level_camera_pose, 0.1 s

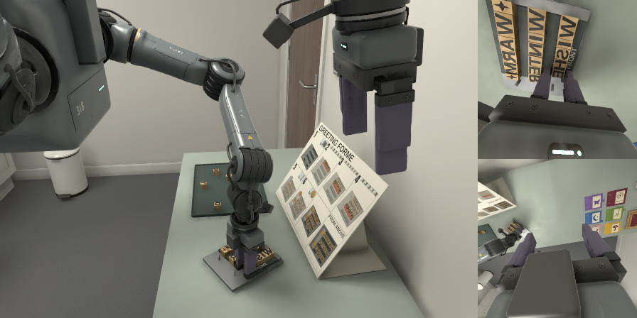R 143 165 365, 15 99 0, 5 -1 -100, 94. L 2 661 703, 0 100 0, 59 0 -81, 28. Base. Camera 697, -1 45 89, 100 2 0
R536541341515599500505499400094 L501665426500600500559500419028 B500500500

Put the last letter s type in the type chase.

L501665426500600500559500419036
